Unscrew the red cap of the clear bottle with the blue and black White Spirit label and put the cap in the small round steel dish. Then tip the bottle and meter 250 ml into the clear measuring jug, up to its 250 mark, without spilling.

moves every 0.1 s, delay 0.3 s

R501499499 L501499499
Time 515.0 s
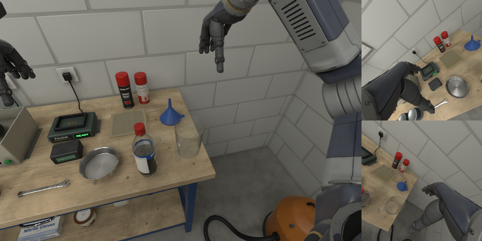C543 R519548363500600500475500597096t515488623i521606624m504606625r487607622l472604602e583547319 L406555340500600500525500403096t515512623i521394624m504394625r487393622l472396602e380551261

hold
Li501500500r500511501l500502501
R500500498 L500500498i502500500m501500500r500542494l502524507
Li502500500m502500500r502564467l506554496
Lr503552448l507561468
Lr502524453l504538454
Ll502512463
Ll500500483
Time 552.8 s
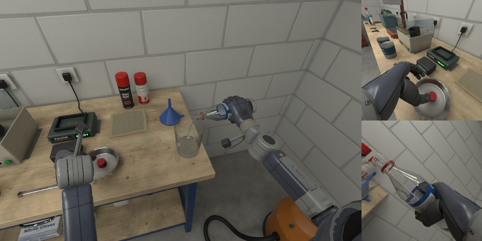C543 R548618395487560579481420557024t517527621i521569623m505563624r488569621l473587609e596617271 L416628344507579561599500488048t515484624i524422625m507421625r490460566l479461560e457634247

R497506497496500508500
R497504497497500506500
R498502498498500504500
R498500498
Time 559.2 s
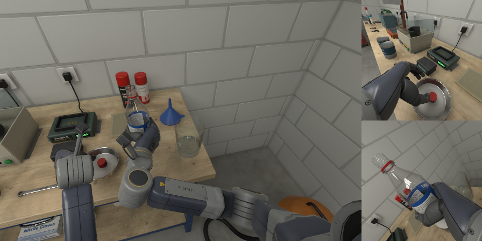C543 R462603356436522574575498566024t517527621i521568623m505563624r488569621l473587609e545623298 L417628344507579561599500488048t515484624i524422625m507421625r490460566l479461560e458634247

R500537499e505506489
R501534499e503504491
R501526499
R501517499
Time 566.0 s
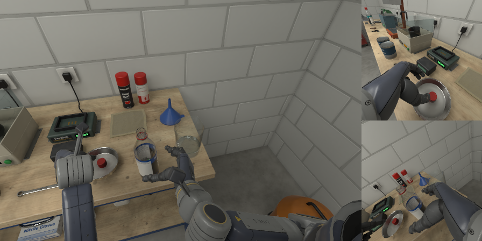C543 R484610325422545544549500587096t515488623i521602625m504606625r488607622l472603603e578625283 L416628344507579561599500488048t515484624i524422625m507421625r490460566l479461560e458634247

hold
hold
hold
hold
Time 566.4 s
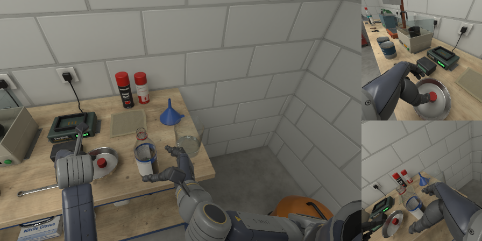C543 R484610325422545544549500587096t515488623i521602625m504606625r488607622l472603603e578625283 L416628344507579561599500488048t515484624i524422625m507421625r490460566l479461560e458634247

hold
hold
hold
hold
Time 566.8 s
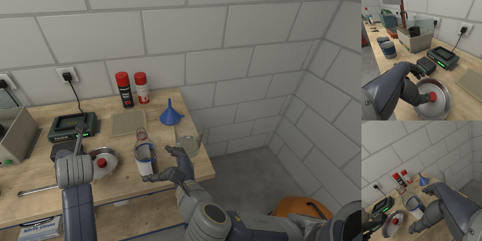C543 R484610325422545544549500587096t515488623i521602625m504606625r488607622l472603603e578625283 L416628344507579561599500488048t515484624i524422625m507421625r490460566l479461560e458634247

hold
hold
hold
hold
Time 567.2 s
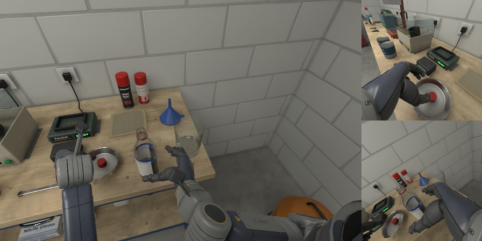C543 R484610325422545544549500587096t515488623i521603625m504606625r488607622l472603603e578625283 L416628344507579561599500488048t515484624i524422625m507421625r490460566l479461560e458634247

hold
hold
hold
hold
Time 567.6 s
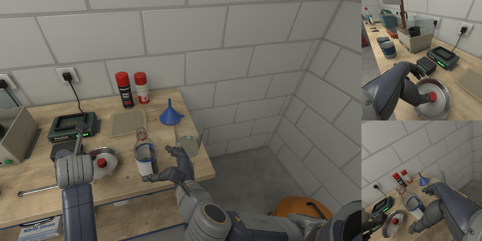C543 R484610325422545544549500587096t515488623i521603625m504606625r488607622l472603603e578625283 L416628344507579561599500488048t515484624i524422625m507421625r490460566l479461560e458634247

hold
hold
hold
hold
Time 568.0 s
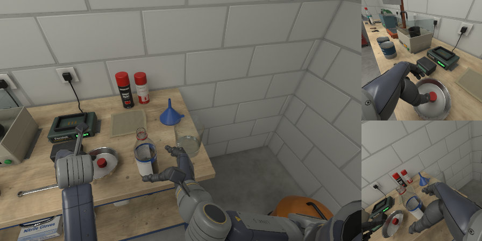C543 R484610325422545544549500587096t515488623i521603625m504606625r488607622l472603603e578625283 L416628344507579561599500488048t515484624i524422625m507421625r490460566l479461560e458634247

hold
hold
hold
hold
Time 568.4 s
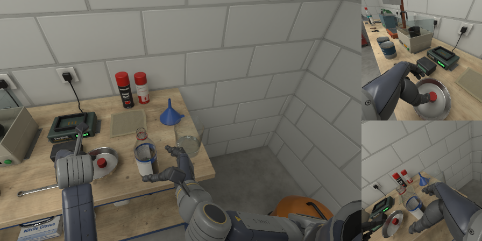C543 R484610325422545544549500587096t515488623i521603625m504606625r488607622l472603603e578625283 L416628344507579561599500488048t515484624i524422625m507421625r490460566l479461560e458634247

hold
hold
hold
hold
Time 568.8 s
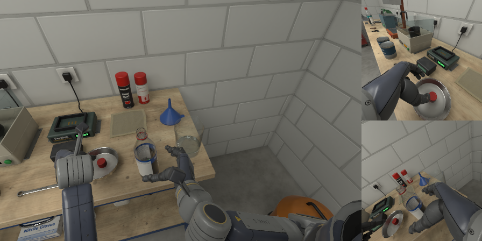C543 R484610325422545544549500587096t515488623i521603625m504606625r488607622l472603603e578625283 L416628344507579561599500488048t515484624i524422625m507421625r490460566l479461560e458634247

hold
hold
hold
hold
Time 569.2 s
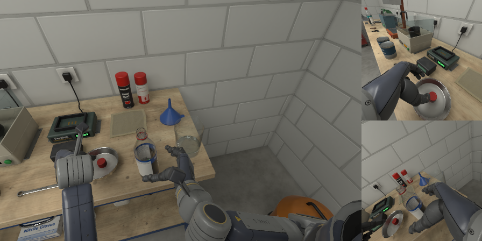C543 R484610325422545544549500587096t515488623i521603625m504606625r488607622l472603603e578625283 L416628344507579561599500488048t515484624i524422625m507421625r490460566l479461560e458634247

hold
hold
hold
hold
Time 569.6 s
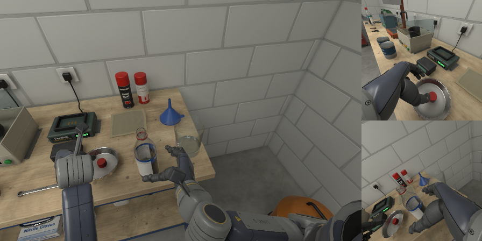C543 R484610325422545544549500587096t515488623i521603625m504606625r488607622l472603603e578625283 L416628344507579561599500488048t515484624i524422625m507421625r490460566l479461560e458634247

hold
hold
hold
hold
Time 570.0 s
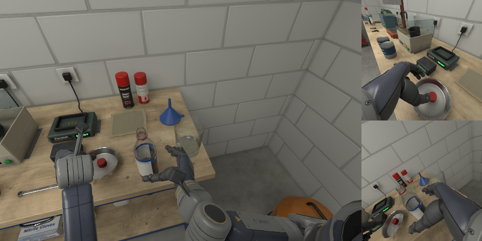C543 R484610325422545544549500587096t515488623i521603625m504606625r488607622l472603603e578625283 L416628344507579561599500488048t515484624i524422625m507421625r490460566l479461560e458634247

hold
hold
hold
hold
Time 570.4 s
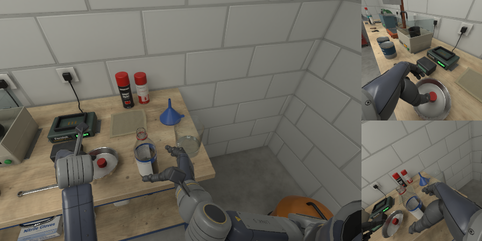C543 R484610325422545544549500587096t515488623i521603625m504606625r488607622l472603603e578625283 L416628344507579561599500488048t515484624i524422625m507421625r490460566l479461560e458634247

done
